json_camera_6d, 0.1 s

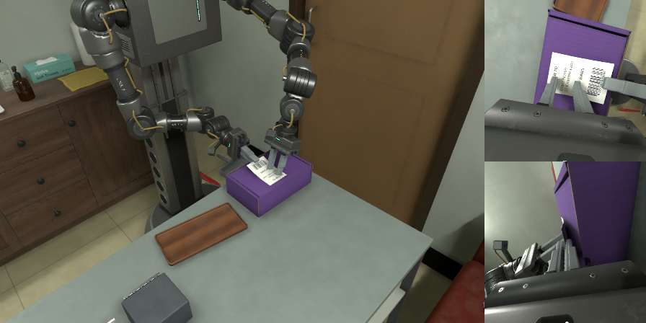R 42 -3 1196, 64 59 -49, -9 69 72, 6. L 107 23 1159, -21 90 40, -64 -43 64, 30. Base. Camera 1609, -5 -79 -61
{"right": {"position": [0.042, -0.003, 1.196], "rotation": [-0.764, 0.420, -0.489, -0.085, 0.687, 0.722], "gripper": 0.006}, "left": {"position": [0.107, 0.023, 1.159], "rotation": [-0.743, 0.121, -0.658, -0.637, -0.429, 0.640], "gripper": 0.030}, "base": [0.000, 0.000, 0.000]}

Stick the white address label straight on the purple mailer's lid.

{"right": {"position": [0.043, -0.003, 1.196], "rotation": [-0.764, 0.420, -0.490, -0.084, 0.688, 0.721], "gripper": 0.009}, "left": {"position": [0.108, 0.026, 1.162], "rotation": [-0.742, 0.121, -0.659, -0.638, -0.429, 0.640], "gripper": 0.030}, "base": [0.000, 0.000, 0.000]}
